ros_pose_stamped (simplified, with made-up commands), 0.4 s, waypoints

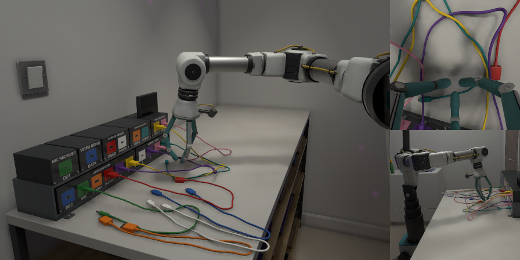R 610 -324 50, 17 -9 -98, 29 96 -3, 16, tips 0 -15 199, 12 7 200, -13 7 199. Base. Camera 199 549 393, 37 -89 -25, -93 -38 -1
pose: {position: {x: 0.6100, y: -0.3238, z: 0.0504}, orientation: {x: 0.144, y: 0.985, z: -0.030, w: 0.093}}
gripper: {position: 0.0162}
thumb: {thumb_x: 0.0000, thumb_y: -0.0146, thumb_z: 0.1991}
index: {index_x: 0.0124, index_y: 0.0071, index_z: 0.1996}
middle: {middle_x: -0.0125, middle_y: 0.0073, middle_z: 0.1994}
base: {forward: 0.0000, left: 0.0000, turn_left: 0.000}

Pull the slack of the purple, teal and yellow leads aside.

pose: {position: {x: 0.5682, y: -0.3363, z: 0.0618}, orientation: {x: -0.006, y: 0.996, z: -0.013, w: 0.089}}
gripper: {position: 0.0147}
thumb: {thumb_x: 0.0000, thumb_y: -0.0152, thumb_z: 0.1996}
index: {index_x: 0.0130, index_y: 0.0076, index_z: 0.2001}
middle: {middle_x: -0.0124, middle_y: 0.0072, middle_z: 0.1993}
base: {forward: 0.0000, left: 0.0003, turn_left: 0.000}
